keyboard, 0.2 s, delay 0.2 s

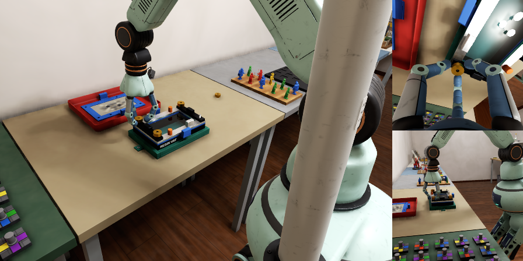R -146 433 704, 0 100 0, 66 0 -76, 31, tips 0 -23 147, 21 12 146, -20 12 146. Base. Camera 509, 4 55 83, 100 -8 0

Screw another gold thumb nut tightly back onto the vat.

> x6 thumb 0 5 0 index -4 -2 0 middle 3 -2 0
